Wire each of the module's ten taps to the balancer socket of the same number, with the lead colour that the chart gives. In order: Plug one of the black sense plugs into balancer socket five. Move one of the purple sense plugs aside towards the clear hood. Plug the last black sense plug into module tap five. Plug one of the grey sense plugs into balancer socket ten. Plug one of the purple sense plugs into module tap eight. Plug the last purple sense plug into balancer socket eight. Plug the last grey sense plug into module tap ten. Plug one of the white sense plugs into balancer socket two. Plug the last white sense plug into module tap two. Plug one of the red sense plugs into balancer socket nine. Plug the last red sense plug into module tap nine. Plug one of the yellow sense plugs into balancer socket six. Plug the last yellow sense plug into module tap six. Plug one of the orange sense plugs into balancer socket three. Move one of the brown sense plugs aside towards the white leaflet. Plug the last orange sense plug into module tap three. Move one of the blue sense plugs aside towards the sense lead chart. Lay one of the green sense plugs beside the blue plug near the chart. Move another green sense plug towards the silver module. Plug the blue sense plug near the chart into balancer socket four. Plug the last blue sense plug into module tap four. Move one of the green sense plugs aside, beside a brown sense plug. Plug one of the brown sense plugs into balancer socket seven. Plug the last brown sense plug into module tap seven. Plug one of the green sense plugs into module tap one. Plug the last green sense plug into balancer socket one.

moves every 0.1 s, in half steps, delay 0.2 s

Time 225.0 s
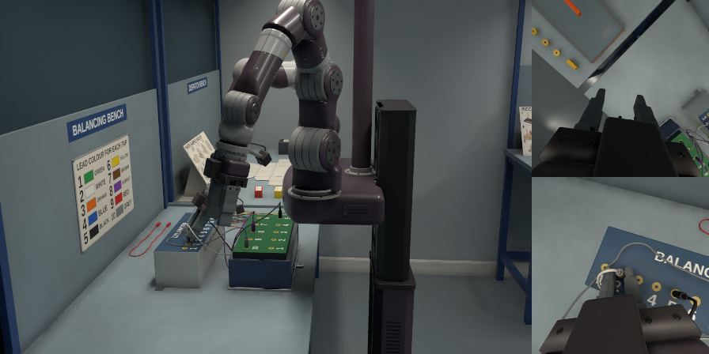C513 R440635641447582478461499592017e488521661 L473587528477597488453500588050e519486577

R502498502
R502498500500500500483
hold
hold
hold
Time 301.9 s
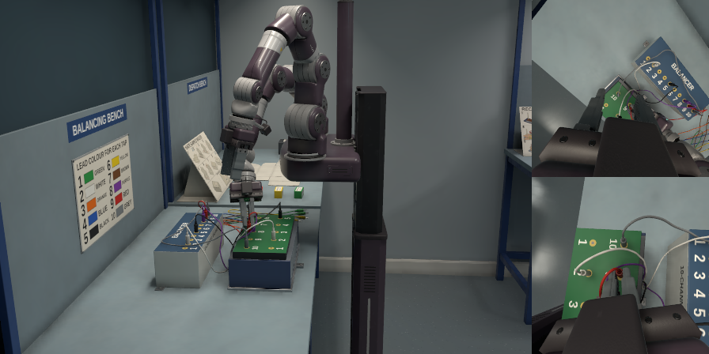C513 R484631648508582444401500486010e502529717 L473587622477597488453500588050e520486671

hold
hold
hold
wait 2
R501504506502500500500
R501506512
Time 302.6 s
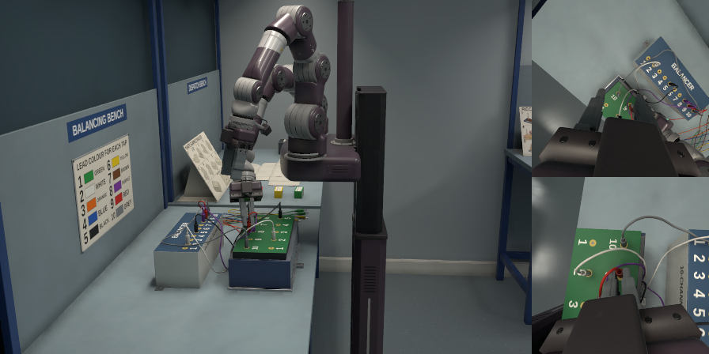C513 R484631648508582444401500486010e502529717 L474587622477597488453500588050e520486671

R503510512504500500500
R503510508504500502500
R502508504
R502506500
R502504498
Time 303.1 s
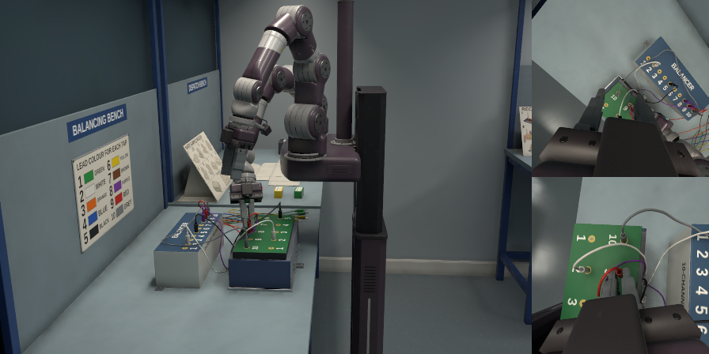C513 R484633649508584446401500486010e502529716 L474587622477597488453500588050e520486671

R502504498
R502506500
R502510502
R502516502
R502522502
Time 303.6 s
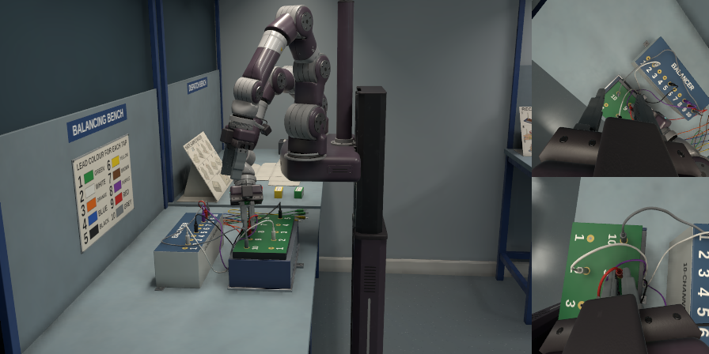C513 R484634649508584446401500485010e502530716 L474587622477597488453500588050e520486671

R502528502
R500532504
R501538508
R501542510
hold
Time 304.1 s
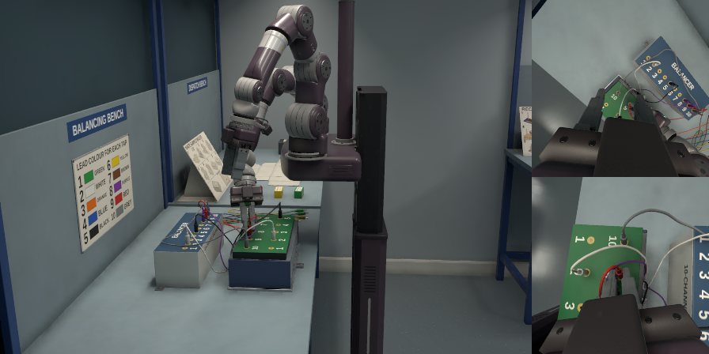C513 R485634648508582444401499485010e501532716 L474587622477597488453500588050e519486671

hold
hold
R501514510504500500500
R500492504500500500500
R502482502
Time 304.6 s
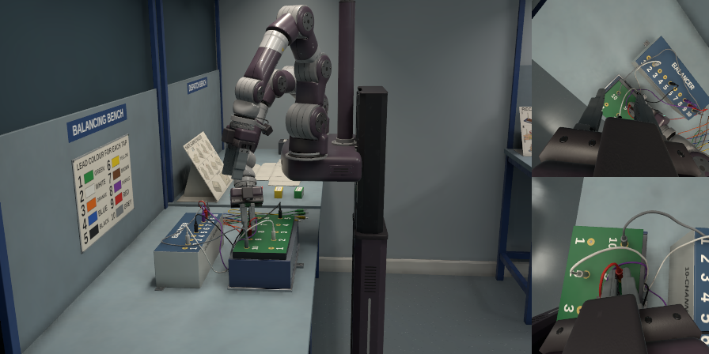C513 R485635647508581443401499485010e501533716 L474587622477597488453500588050e519486671

R502476502
hold
R502494502
hold
hold
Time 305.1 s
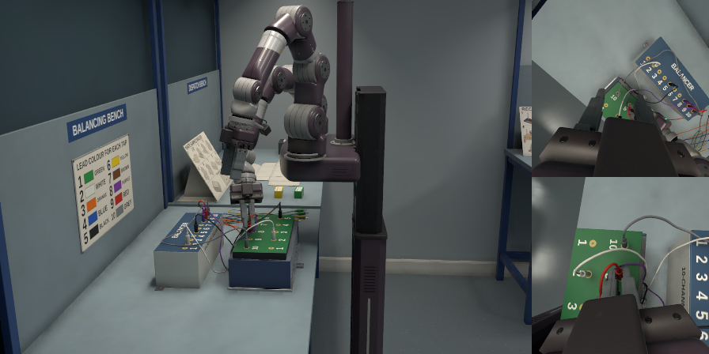C513 R485632647508582443401499485010e502530717 L473587622477597488453500588050e520486671

R500504502498500498500
R500508504496500497500
R501512506495500495500
R500510504496500497500
hold
